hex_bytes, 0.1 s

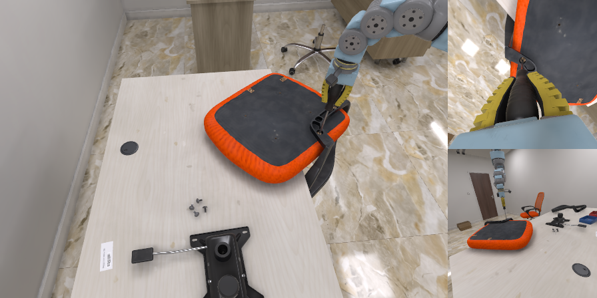R 338 608 682, 0 100 0, -91 0 41, 17. Base. Camera 854, -1 78 63, 100 2 0

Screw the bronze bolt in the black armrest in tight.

7FC800813800800800F40800800800
